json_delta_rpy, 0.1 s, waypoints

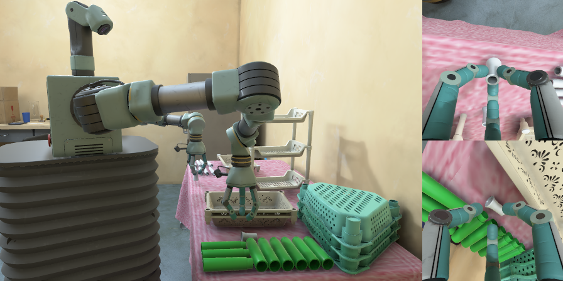R 430 -237 81, -1 -7 -100, 100 -9 0, 34, tips 0 -25 146, 21 13 147, -22 12 147. L 512 308 62, 0 0 -100, -29 96 0, 15, tips 0 16 145, 14 -7 146, -14 -7 146. Base. Camera -30 -961 459, 43 88 -17, 90 -44 1

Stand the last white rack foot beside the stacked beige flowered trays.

{"right": {"position": {"x": 0.4, "y": -10.5, "z": -12.0}, "rotation": {"roll": -1.3, "pitch": 0.6, "yaw": -1.6}, "thumb": {"thumb_x": 0.0, "thumb_y": 0.4, "thumb_z": 0.0}, "index": {"index_x": -0.1, "index_y": 0.0, "index_z": 0.0}, "middle": {"middle_x": 0.1, "middle_y": -0.1, "middle_z": 0.0}}, "left": {"position": {"x": 1.0, "y": 2.7, "z": -10.4}, "rotation": {"roll": 0.2, "pitch": -0.2, "yaw": 0.0}, "grip": 0.00, "thumb": {"thumb_x": 0.0, "thumb_y": -7.7, "thumb_z": -3.3}, "index": {"index_x": -9.0, "index_y": 4.3, "index_z": -4.2}, "middle": {"middle_x": 10.3, "middle_y": 6.0, "middle_z": -5.1}}, "base": {"forward": -0.2, "left": -0.3, "turn_left": 0.0}}
